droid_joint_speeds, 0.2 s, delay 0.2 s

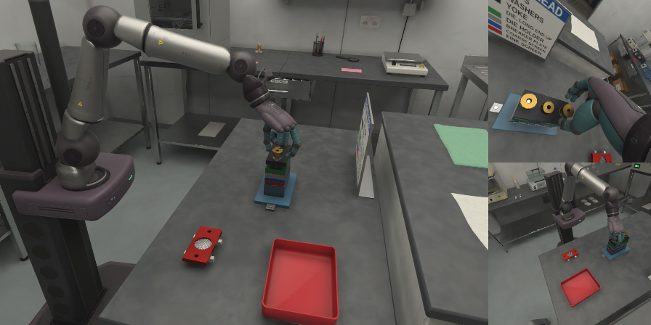R joints -15 22 -14 83 -14 44 33, 636 13 153, -1 0 -100, 93 -37 -1, 44, tips 15 16 125, 23 75 125, 7 76 125, -10 40 66, -21 39 59. Torso joints 554. Base. Camera 647 -814 573, -11 87 -49, 99 13 1

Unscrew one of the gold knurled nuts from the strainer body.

[-0.02, 0.03, -0.01, -0.04, -0.03, 0.09, 0.13, 0.55, 0.000, 0.000, 0.000, 0.000, 0.000, 0.000, 0.000, 0.000, 0.000, 0.000, 0.000, 0.000, 0.000, 0.000, 0.000, 0.000, 0.000, 0.000, 0.00]
